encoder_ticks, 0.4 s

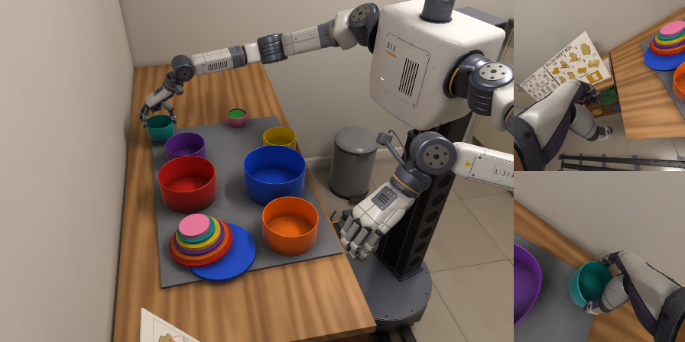R joints 51 50 -41 50 55 -49 10, 674 -565 89, 1 -1 -100, 95 -30 1, 90, tips 15 -4 124, 24 101 125, 6 101 125, -10 41 58, -21 40 53. L joints 69 79 -63 123 64 -71 46, 500 340 273, 0 0 -100, -100 0 0, 62, tips 15 -8 124, 21 -85 126, 4 -85 125, -12 -87 121, -27 -88 109. Torso joints 766. Base. Camera 952 745 935, -35 -68 -64, -89 46 -1
2625,2613,1580,2613,2669,1487,2161,90,15,-4,124,24,101,125,6,101,125,-10,41,58,-21,40,53,2830,2949,1335,3446,2781,1245,2567,62,15,-8,124,21,-85,126,4,-85,125,-12,-87,121,-27,-88,109,766,0,0,2048

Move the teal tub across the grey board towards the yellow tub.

2626,2615,1580,2618,2669,1483,2163,75,16,22,125,23,87,127,7,90,125,-11,42,56,-21,41,51,2830,2949,1335,3446,2781,1245,2567,62,15,-8,124,21,-86,126,4,-85,125,-12,-86,121,-27,-88,109,766,0,0,2048
